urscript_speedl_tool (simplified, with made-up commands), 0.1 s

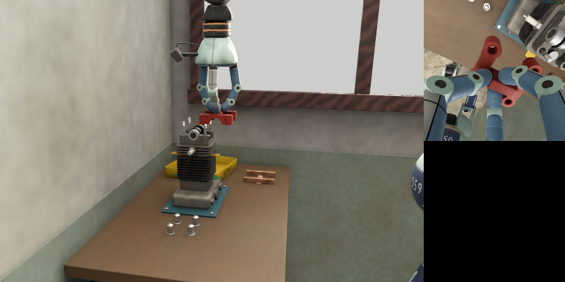R 13 137 856, 2 100 1, 20 -2 98, 11, tips 0 -11 146, 12 7 146, -13 8 146. Base. Camera 411, 0 25 97, 100 -1 0

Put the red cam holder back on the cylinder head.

speedl(in_tool([0.119, 0.140, -0.010, 0.00, 0.00, 0.00]), a=5)
rq_move(255)
set_thumb([0.000, 0.000, 0.000])
set_index([0.000, 0.000, 0.000])
set_middle([0.000, 0.000, 0.000])
set_base([0.000, 0.000, 0.00])
